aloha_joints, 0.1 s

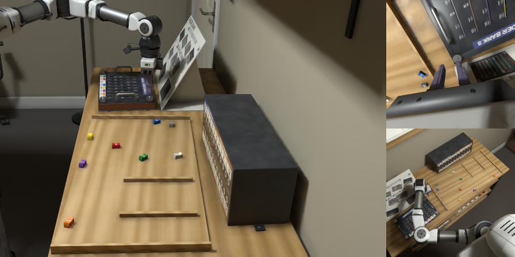R joints -66 97 96 95 83 84 155, 748 173 889, -1 0 -100, 6 100 0, 26. Torso joints 626. Base. Camera 874 -1287 1462, 2 89 -45, 100 0 5
[-1.153, 1.698, 1.674, 1.662, 1.447, 1.460, 2.709, 0.24, 0.626, 0.000, 0.000, 0.000]

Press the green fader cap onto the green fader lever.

[-1.088, 1.724, 1.661, 1.712, 1.425, 1.463, 2.461, 0.21, 0.626, 0.000, 0.000, 0.000]
